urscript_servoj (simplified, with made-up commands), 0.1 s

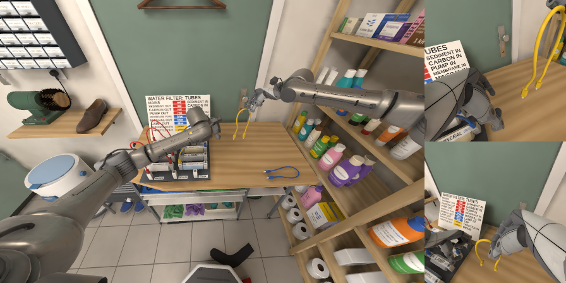R joints 81 61 -77 97 87 -36 56, 755 -135 1174, -10 52 -85, 98 19 0, 0, tips 19 46 124, 19 60 125, 7 48 68, -11 46 60. L joints 53 28 -52 92 35 -63 75, 743 -2 1017, -1 -43 -90, -100 -1 2, 20, tips 16 -26 122, 17 -76 124, 6 -47 80, -11 -44 72. Torso joints 831. Base. Head 3 43. Camera 140 4 1534, 72 4 -69, 6 -100 0
right: servoj([1.4083, 1.0566, -1.3459, 1.6868, 1.5137, -0.6358, 0.9832])
right: rq_move(255)
right: set_thumb([0.019, 0.046, 0.124])
right: set_index([0.019, 0.060, 0.125])
right: set_middle([0.007, 0.048, 0.068])
right: set_ring([-0.011, 0.046, 0.060])
left: servoj([0.9185, 0.4875, -0.9138, 1.5991, 0.6028, -1.0994, 1.3133])
left: rq_move(207)
left: set_thumb([0.016, -0.026, 0.122])
left: set_index([0.017, -0.076, 0.124])
left: set_middle([0.006, -0.047, 0.080])
left: set_ring([-0.011, -0.044, 0.072])
set_torso([0.831])
set_base([0.000, 0.000, 0.0000])
set_head([0.0609, 0.7540])

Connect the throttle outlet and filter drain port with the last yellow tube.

right: servoj([1.4075, 1.0572, -1.3453, 1.6856, 1.5162, -0.6353, 0.9803])
right: set_thumb([0.023, 0.076, 0.106])
right: set_index([0.025, 0.032, 0.105])
right: set_middle([0.007, 0.048, 0.069])
left: servoj([0.9621, 0.4415, -0.9426, 1.5532, 0.5885, -1.1490, 1.3206])
left: rq_move(205)
left: set_thumb([0.015, -0.026, 0.122])
set_base([0.000, 0.000, 0.0001])
